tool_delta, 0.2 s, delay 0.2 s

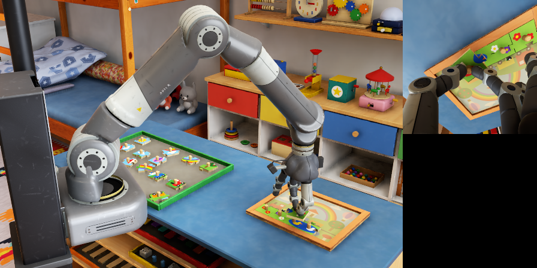R 273 758 1235, 0 100 0, -24 0 97, 6, tips 0 -17 175, 30 99 175, 0 12 178, -30 99 175. Base. Camera 845, -1 39 92, 100 2 0

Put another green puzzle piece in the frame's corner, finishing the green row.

R445451512500500520494t500511496i500500500m500483493r500500500
